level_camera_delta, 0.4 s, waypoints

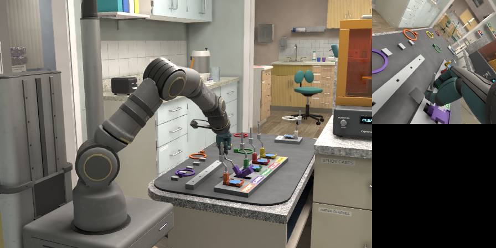R 128 389 1391, 2 100 -1, 49 0 87, 2, tips 13 29 104, 14 50 105, 6 38 53. Base. Camera 481, 0 19 98, 100 1 0

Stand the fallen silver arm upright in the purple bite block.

R501499499503500503498t501511496i502489496m500500500 B500500500
